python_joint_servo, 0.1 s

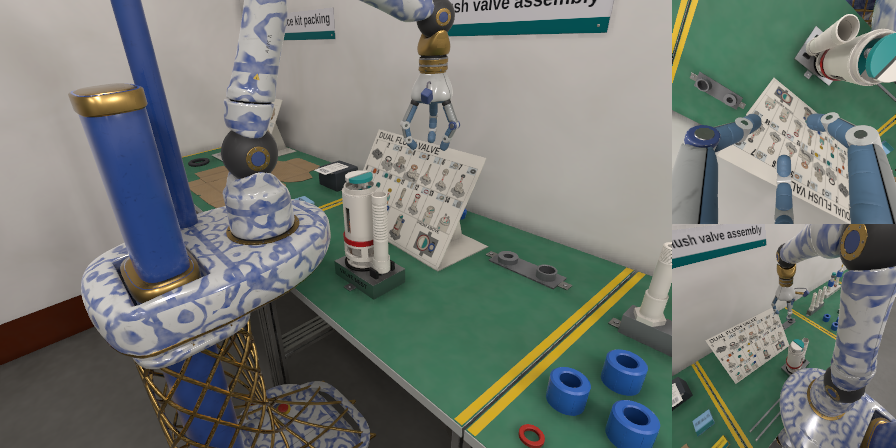R joints 9 11 -14 105 3 65 -118, 434 -143 328, -2 1 -100, -7 100 1, 59, tips 0 -38 147, 33 19 146, -32 19 147. Torso joints 586. Base. Camera -269 -747 593, 51 73 -45, 79 -60 -8
arm.servo_j([0.153, 0.194, -0.243, 1.839, 0.056, 1.134, -2.062])
arm.gripper.move(0.059)
arm.move_thumb(0.000, -0.038, 0.147)
arm.move_index(0.033, 0.019, 0.146)
arm.move_middle(-0.032, 0.019, 0.147)
torso.move(0.586)
base.move(0.000, 0.000, 0.000)

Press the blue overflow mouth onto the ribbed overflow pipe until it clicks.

arm.servo_j([0.135, 0.357, -0.205, 1.610, 0.083, 1.194, -2.048])
arm.move_index(0.032, 0.019, 0.147)
arm.move_middle(-0.033, 0.019, 0.147)
